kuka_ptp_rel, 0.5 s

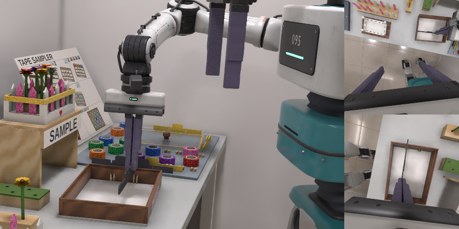R joints 98 28 -107 96 97 -73 -10, 468 -89 84, 1 7 -100, 97 -23 0, 2. L joints 137 46 -102 112 -52 99 -114, 345 187 336, 0 0 -100, 0 -100 0, 128. Torso joints 399. Camera 557 1064 458, -15 -97 -21, -99 14 6

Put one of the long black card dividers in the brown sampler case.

R: PTP_REL {A1 -0.74, A2 0.93, A3 -0.40, A4 0.01, A5 -0.72, A6 0.58, A7 -0.81}
R: GRIP(0.0)
